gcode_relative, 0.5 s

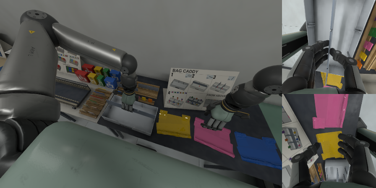R 400 -265 932, 0 0 -100, -100 0 0, 50, tips 0 -35 145, 23 33 146, 0 33 146, -23 33 146. L 366 172 881, -15 4 -99, 99 -2 -15, 0, tips 0 9 144, 23 -6 146, 0 -6 146, -23 -6 146. Base. Head 17 54. Camera 124 21 1421, 55 17 -82, 29 -96 0

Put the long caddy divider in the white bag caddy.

T1 G91 G1 X0.0 Y0.0 Z0.0 A0.0 B0.0 C0.0 S49.8
T2 G91 G1 X-0.1 Y0.5 Z-8.0
